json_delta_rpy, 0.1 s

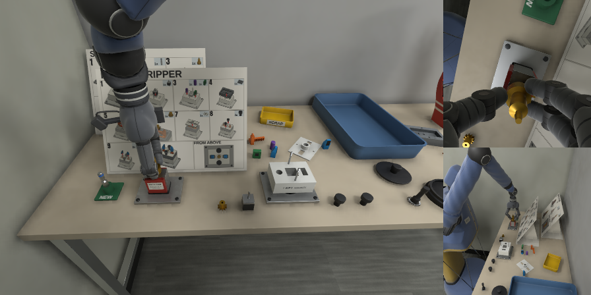R 522 118 100, -1 1 -100, 99 17 -1, 20, tips 0 -23 175, 15 18 176, -15 20 176. Camera 139 -11 461, 77 -8 -64, -11 -99 0

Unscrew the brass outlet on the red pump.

{"arm": {"position": {"x": -0.1, "y": -0.3, "z": 0.0}, "rotation": {"roll": 0.0, "pitch": 0.0, "yaw": -0.5}, "grip": 0.04, "thumb": {"thumb_x": 0.0, "thumb_y": -8.1, "thumb_z": 2.6}, "index": {"index_x": 0.0, "index_y": 5.0, "index_z": 1.5}, "middle": {"middle_x": 0.0, "middle_y": 5.5, "middle_z": 1.5}}}
